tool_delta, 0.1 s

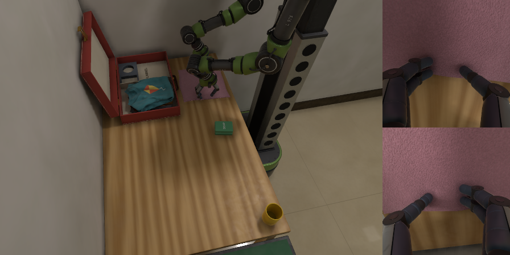R 58 1032 1181, -1 100 -8, -99 -2 -15, 44, tips 0 -31 146, 12 30 146, -12 30 146. L 88 1032 983, -3 100 6, 99 2 15, 44, tips 0 31 145, 12 -30 146, -12 -30 147. Base. Camera 1050, 1 80 60, 100 -1 0

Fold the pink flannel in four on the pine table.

R500500502500500500486t500511497i500492498m500492498 L500500501500500500487t500489498i500507499m500508499 B500500500
